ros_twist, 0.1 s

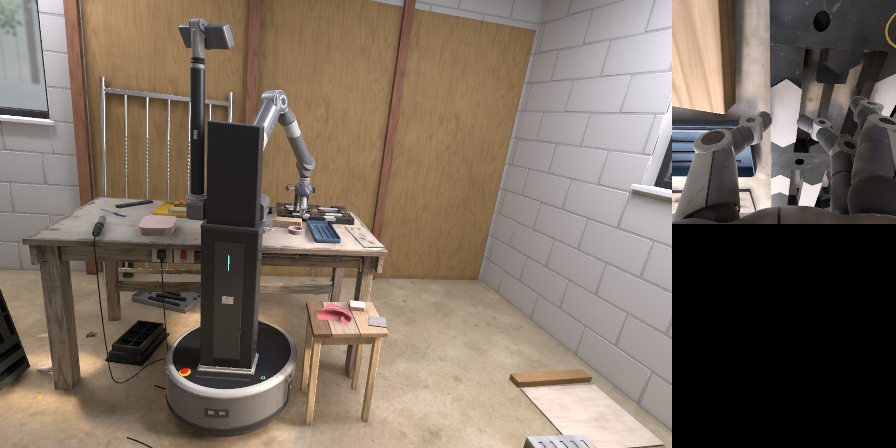R 491 -247 50, 0 -1 -100, 99 15 0, 33, tips 0 -29 176, 30 95 176, 0 27 178, -30 94 176. Base. Camera -1557 -324 600, 96 -6 -28, -3 -99 11

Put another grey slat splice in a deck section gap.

twist: {linear: {x: -0.002, y: 0.001, z: -0.014}, angular: {x: 0.00, y: 0.00, z: 0.00}}
gripper: {position: 0.017}
thumb: {thumb_x: 0.000, thumb_y: 0.000, thumb_z: 0.000}
index: {index_x: 0.000, index_y: 0.000, index_z: 0.000}
middle: {middle_x: 0.000, middle_y: 0.000, middle_z: 0.000}
ring: {ring_x: 0.000, ring_y: 0.000, ring_z: 0.000}
cmd_vel: {linear: {x: 0.000, y: 0.000}, angular: {z: 0.00}}
